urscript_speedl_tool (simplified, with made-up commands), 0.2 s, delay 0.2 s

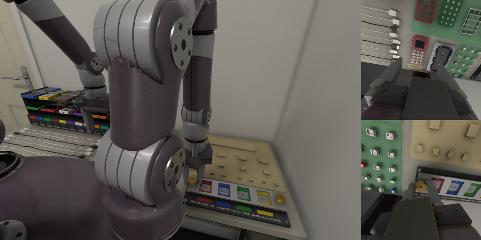R 42 395 398, 0 100 0, 99 0 10, 33. L -269 294 531, 0 100 0, 98 0 -22, 94. Base. Camera 438, 0 44 90, 100 -1 0

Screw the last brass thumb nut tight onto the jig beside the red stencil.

right: speedl(in_tool([0.000, 0.001, 0.002, 0.00, -0.01, -2.08]), a=5)
right: rq_move(165)
left: speedl(in_tool([0.000, 0.000, 0.000, 0.00, 0.00, 0.00]), a=5)
left: rq_move(0)
set_base([0.000, 0.000, 0.00])
